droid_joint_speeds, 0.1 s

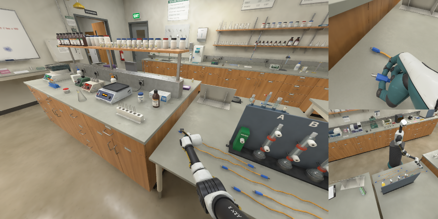R joints 34 12 54 6 -41 48, 659 -351 37, 33 35 -88, 72 -69 0, 3, tips 17 33 107, 20 57 107, 6 45 62, -10 43 56, -22 42 51. Torso joints 371. Base. Head -16 30. Camera 94 -26 735, 82 -24 -53, -28 -96 1

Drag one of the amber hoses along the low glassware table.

[0.00, 0.00, 0.00, 0.00, 0.00, 0.00, 1.00, 0.000, 0.000, 0.000, 0.000, 0.000, 0.000, 0.000, 0.000, 0.000, 0.000, 0.000, 0.000, 0.000, 0.000, 0.000, 0.000, 0.122, 0.119, 0.00, 0.00, 0.00]
